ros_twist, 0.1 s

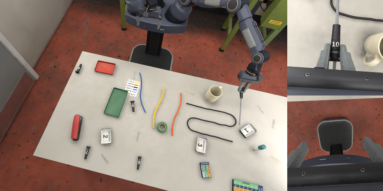R 379 -21 296, 0 0 -100, 1 -100 0, 110. L 593 606 132, 42 1 -91, 2 -100 0, 18. Base. Camera 1220 75 1117, -43 -4 -90, -19 98 5

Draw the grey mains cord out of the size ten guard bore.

right_twist: {linear: {x: 0.080, y: 0.067, z: -0.018}, angular: {x: 0.06, y: -0.07, z: 0.61}}
right_gripper: {position: 0.070}
left_twist: {linear: {x: 0.004, y: -0.150, z: 0.032}, angular: {x: -0.05, y: -0.02, z: -0.59}}
left_gripper: {position: 0.000}
cmd_vel: {linear: {x: 0.000, y: 0.000}, angular: {z: 0.00}}
